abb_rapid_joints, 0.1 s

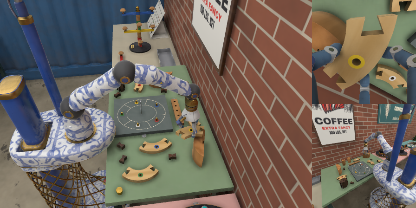R joints 13 47 15 77 -14 55 -92, 627 -39 134, 4 -2 -100, -12 99 -2, 61, tips 0 -46 147, 31 19 146, -28 18 145. Torso joints 584. Base. Camera 366 -856 1068, 8 74 -67, 99 -12 -2
MoveAbsJ [12.5,46.8,14.7,77.1,-13.9,55.4,-92.0], vmax, fine, tool0;
g_MoveTo 61.3;
Set_thumb [0.0,-46.2,146.9];
Set_index [30.7,19.2,145.6];
Set_middle [-28.4,18.0,145.1];
Set_torso [583.9];
Set_base [0.0,0.0,0.0];

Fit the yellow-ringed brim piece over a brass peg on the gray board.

MoveAbsJ [7.3,45.1,14.8,81.2,-14.3,53.2,-86.2], vmax, fine, tool0;
g_MoveTo 45.9;
Set_thumb [0.0,-21.8,141.5];
Set_index [23.4,0.9,140.6];
Set_middle [-25.4,2.3,142.2];
Set_base [0.1,0.1,0.0];
